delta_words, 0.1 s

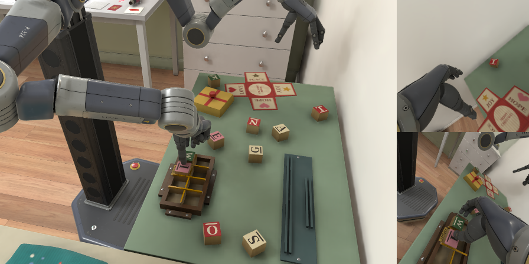R -32 574 607, 0 100 -1, 23 1 97, 46, tips 15 15 125, 24 76 126, 6 76 126, -10 41 66, -21 40 59. L 301 454 962, 0 100 0, -95 0 32, 96, tips 15 12 123, 21 -106 124, 4 -106 125, -13 -107 122, -28 -104 102. Base. Camera 626, 0 65 76, 100 1 0

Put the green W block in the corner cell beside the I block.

R right 6 up 15 away 1 tipaway 0 open 1t500500500i500501500m500501500r500500500l501500500 L right 0 B500500500
